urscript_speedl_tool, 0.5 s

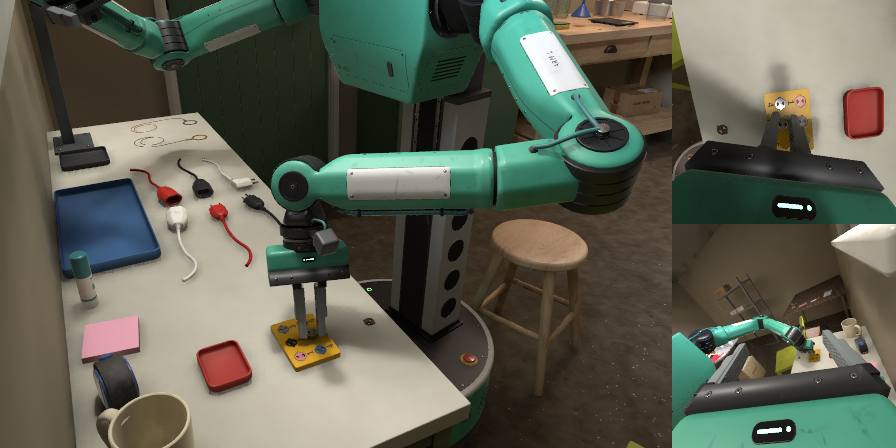R -355 99 892, 74 7 -67, -65 31 -69, 110. L -32 497 600, 6 95 -31, -98 1 -18, 15. Camera 527, 0 48 88, 100 -1 0

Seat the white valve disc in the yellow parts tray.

speedl(in_tool([0.000, 0.000, 0.000, 0.00, 0.00, 0.00]), a=5) # right
rq_move(0) # right
speedl(in_tool([-0.001, 0.001, -0.001, 0.00, 0.00, 0.00]), a=5) # left
rq_move(223) # left
